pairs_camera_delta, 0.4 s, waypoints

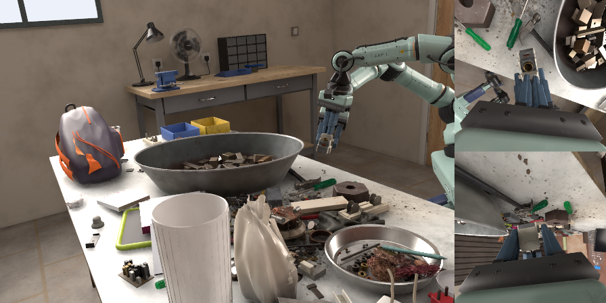R 331 -33 1273, -35 82 -45, 93 24 -28, 45. L 332 -71 1255, -12 93 36, -72 -33 61, 5. Camera 494, -8 -95 -29

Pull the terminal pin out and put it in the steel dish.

R: position x=+0 y=+5 z=+3 rotation rx=+0.5 ry=+0.0 rz=-0.4 grip=-10 | L: position x=+1 y=-6 z=-1 rotation rx=-2.8 ry=+22.2 rz=+8.8 grip=-5
